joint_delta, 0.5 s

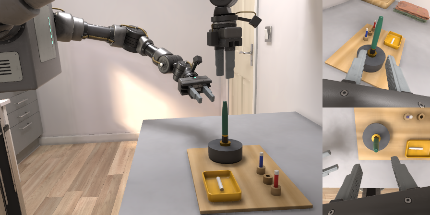R joints 114 10 -123 68 -72 32 143, 631 -172 264, 0 0 -100, 7 -100 0, 50. L joints 79 22 -111 79 5 23 -104, 616 -42 165, 12 -94 -31, -99 -12 0, 34. Torso joints 759. Camera 337 -921 378, 14 96 -25, 99 -16 -6

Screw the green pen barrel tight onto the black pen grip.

done
